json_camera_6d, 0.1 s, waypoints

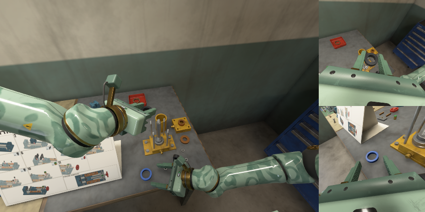R -9 278 548, -83 17 52, 30 -66 69, 64. L -40 9 420, 47 -16 87, 84 37 -39, 36. Base. Head -13 44. Camera 621, 0 -72 -69
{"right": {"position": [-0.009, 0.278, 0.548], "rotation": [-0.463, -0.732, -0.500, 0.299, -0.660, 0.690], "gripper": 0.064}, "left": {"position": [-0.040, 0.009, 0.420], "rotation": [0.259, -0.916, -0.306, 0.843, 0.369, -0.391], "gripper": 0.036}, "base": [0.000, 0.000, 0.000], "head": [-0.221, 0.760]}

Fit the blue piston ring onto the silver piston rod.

{"right": {"position": [-0.021, 0.281, 0.553], "rotation": [-0.464, -0.730, -0.502, 0.291, -0.661, 0.692], "gripper": 0.064}, "left": {"position": [-0.040, 0.009, 0.420], "rotation": [0.252, -0.919, -0.303, 0.848, 0.361, -0.388], "gripper": 0.000}, "base": [0.000, 0.000, -0.001], "head": [-0.226, 0.760]}
